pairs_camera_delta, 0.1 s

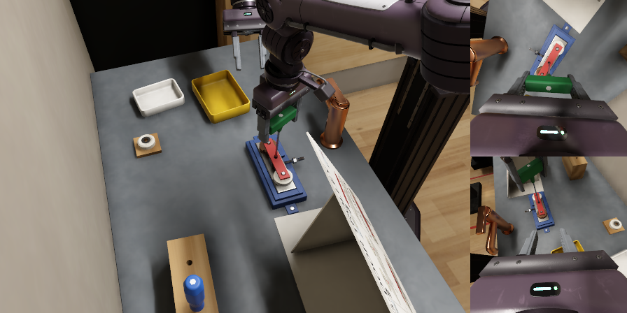R 35 -211 946, 7 100 4, -100 8 -4, 45. L 88 -63 841, 1 63 78, -74 53 -42, 76. Base. Camera 774, -2 -63 -78

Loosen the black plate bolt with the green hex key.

R: position x=+0 y=+0 z=+1 rotation rx=+0.1 ry=+0.0 rz=+0.0 | L: position x=+0 y=+2 z=+2 rotation rx=-0.3 ry=-16.9 rz=-21.1 grip=-10 | base forward=+0 left=+0 turn_left=+0.0
